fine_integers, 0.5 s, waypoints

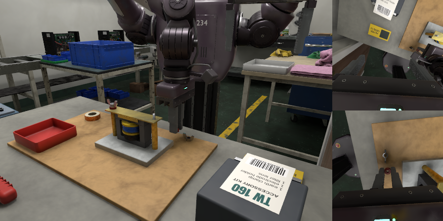R 419 35 41, 0 0 -100, 97 -22 0, 16. L 451 211 251, 0 0 -100, 0 -100 0, 110. Base. Camera 916 186 288, -88 -32 -36, -34 94 -1
41949,3484,4127,24546,19577,-45,1558,45125,21127,25072,31407,-8,-45,11000,0,0,0

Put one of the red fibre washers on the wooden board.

41707,3508,2279,24560,19592,-45,0,45134,21116,25059,31418,-10,-31,11000,8,-2,0
